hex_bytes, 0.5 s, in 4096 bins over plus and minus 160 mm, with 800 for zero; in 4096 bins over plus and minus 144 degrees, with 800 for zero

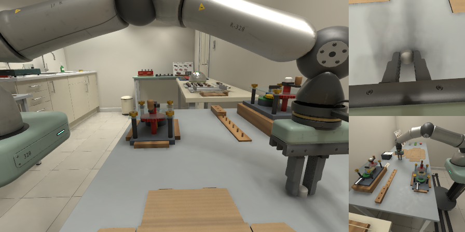R 224 214 277, 0 100 0, -100 0 -6, 21. Base. Camera 1029, 0 28 96, 100 1 0

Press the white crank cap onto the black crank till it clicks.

65D9A45A8800800800FF5800800800
